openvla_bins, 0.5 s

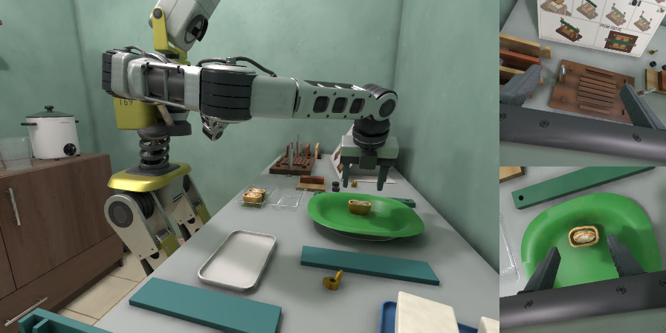R 274 40 611, 15 79 59, 94 7 -33, 66. L 158 -258 1197, 74 67 -7, -28 21 -94, 110. Base. Camera 275, -1 -97 -23

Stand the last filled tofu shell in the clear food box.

130 136 135 128 131 129 152 128 128 128 128 128 128 255 128 128 128
